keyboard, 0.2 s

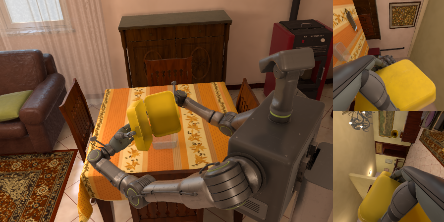R -75 749 1209, 5 -44 -90, -98 16 -13, 114, tips 19 -22 142, 25 128 146, 5 129 147, -15 129 144, -33 125 121. L -180 798 1097, 87 -50 -1, -11 -18 -98, 114, tips 21 25 141, 25 -126 147, 5 -127 149, -15 -126 145, -33 -127 120. Camera 1214, -3 55 84, 100 5 0

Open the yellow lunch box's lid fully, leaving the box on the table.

R> thumb 6 -19 -3 index 0 13 -4 middle -1 8 -1 ring -1 12 -2 little 0 3 -1 L> little 0 2 1
